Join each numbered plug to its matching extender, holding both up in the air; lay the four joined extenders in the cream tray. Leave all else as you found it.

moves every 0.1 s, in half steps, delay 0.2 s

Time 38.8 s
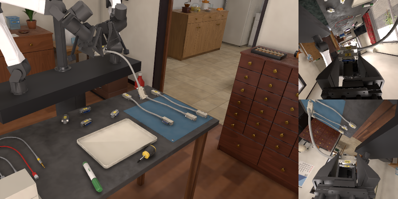C528 R451594517553566553416532544053 L452587527456525414581470450054

R516452549517478480500 L508476480
R529428555520476469500 L499492483493500496500
R542408561521474458500 L490508486498502499500
R544402562522474456500 L490512486500504500500
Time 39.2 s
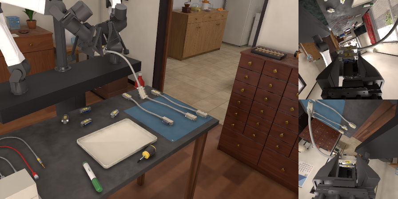C528 R451594518553566553416532544053 L453587526456525413582470450054

hold
hold
L491510489500502500500
hold
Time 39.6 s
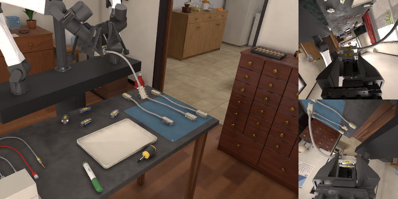C528 R451594517553566553416532544053 L452587526456525414581471450054

hold
hold
hold
hold
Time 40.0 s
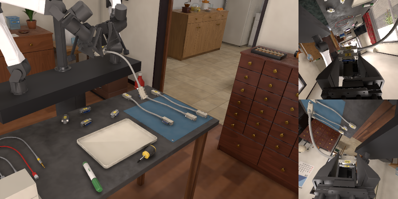C528 R451594517553566553416532544053 L452587526456525414581471450054

hold
hold
hold
hold
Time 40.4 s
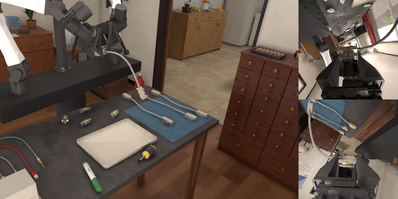C528 R451594517553566553416532544053 L452587526456525414581471450054

R528418567523470465500 L507500483495496496500
R512432571525468474500 L526488477490490491500
R498440583529464480500 L545472468481480486500
R483446595533458487500 L563454459475472480500
R472448604536454490500 L573442451467466477500
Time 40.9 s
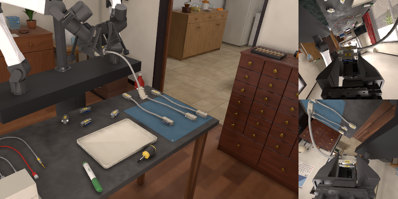C528 R450594517553566553416532544053 L453587526457525413582470451054

R463446614540450493500 L579434447464462474500
R462444618542448492500 L580432445
R471436615541450488500 L570442450468466475500
R505420592534462473500 L530474470483484486500
R538402568524472457500 L491504489499502498500
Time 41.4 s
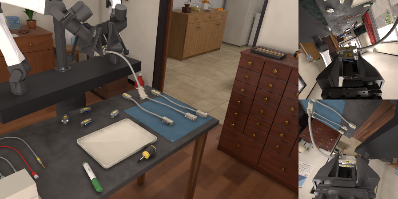C528 R450594518552566554416531544053 L454587525458524413582470452054

R546398562522474455500 L483512495502506501500
hold
R546400562522474455500 L487512494502504501500
hold
R543400563
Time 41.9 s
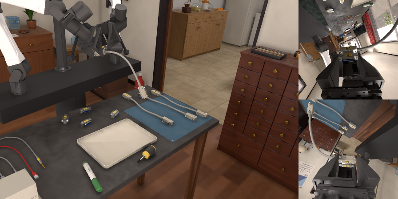C528 R451594517553566553416532544053 L452587526456524413582470450054

hold
R543392570523470453500 L490516493502504501500
R549348601533456435500 L483536495508504502500
R551296635545438415500 L474560496513506504500
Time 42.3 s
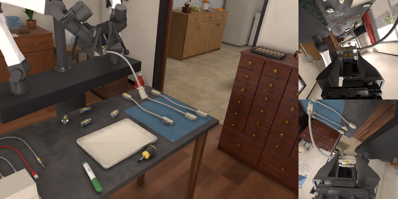C528 R451594517553566553416532544053 L452587526456524414581470450054

R546250663554424399500 L466578496519506506500
R539210686560410385500 L461592497523508507500
R535196693562404379500 L459592498524508505500
R534188697563402375500 L459592498525510506500
R534186695564402373500 L461592498
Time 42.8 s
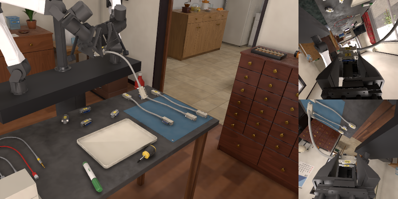C528 R450593518553565554416532544053 L451589525456524414582471450054

R537198687560406378500 L468582503
R545256648549428400500 L478558504516506503500
R549328601534452429500 L489528503508504500500
R535400550517476457500 L499502504500502500500
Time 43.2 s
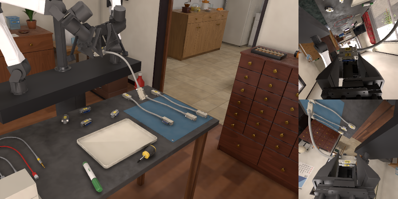C528 R450593518553565554416532544053 L451589524456524414582471450054

R517462505501496484500 L506480506494500498500
R502494480492506498500 L509470505492500498500
R493510469488510505500 L509470505492498498500
R503494484494504498500 L505476504494500498500
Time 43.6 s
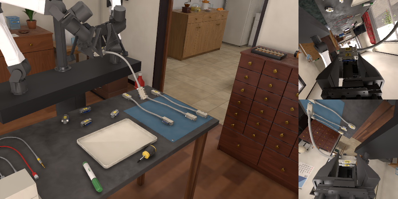C528 R450594517553567553416531544053 L452588524457523413582470451054

R513474504502498488500 L499484504496502499500
R515470511502494486500 L499486504
R515468513 L499488502
hold
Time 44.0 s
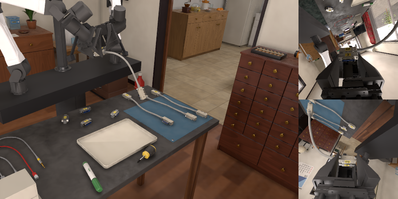C528 R450594516553567552416531545053 L452588524457523413582470451054

hold
R517468507502496486513 L501470496489502496500
R515470507 L503456490481502494500
R501476502502496494500 L503452490479502494500
